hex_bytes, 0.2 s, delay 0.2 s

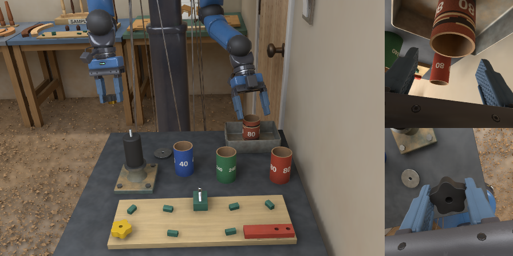R -266 444 1013, 5 97 -24, -98 10 16, 44. L 172 523 1029, 16 82 -56, 96 0 28, 80. Base. Camera 640, -2 48 88, 100 4 0

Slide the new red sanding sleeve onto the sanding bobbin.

800800800800800800A936A078A8D77107FF6A6256800800800
